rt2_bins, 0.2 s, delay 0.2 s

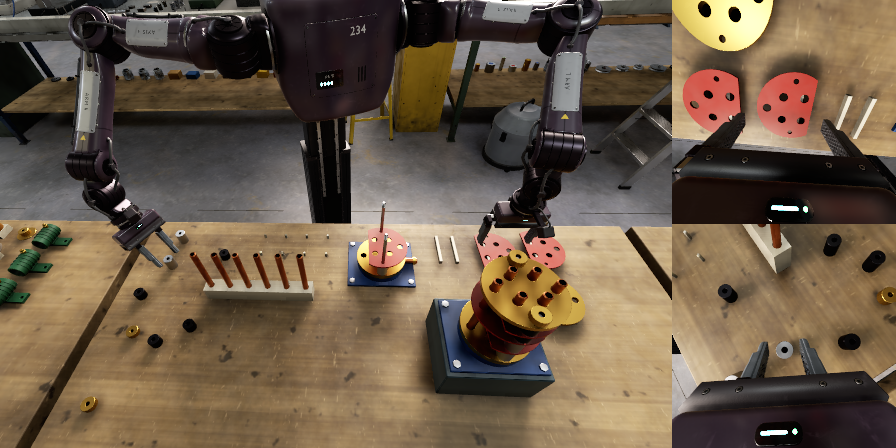R 219 -542 48, 37 34 -86, 67 -74 0, 44. L 469 323 70, -7 2 -100, -32 -95 0, 110. Base. Camera 855 -224 736, -65 16 -75, 29 96 -4

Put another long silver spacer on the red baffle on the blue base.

0 128 128 122 128 128 128 153 128 128 128 128 128 128 0 128 128 128
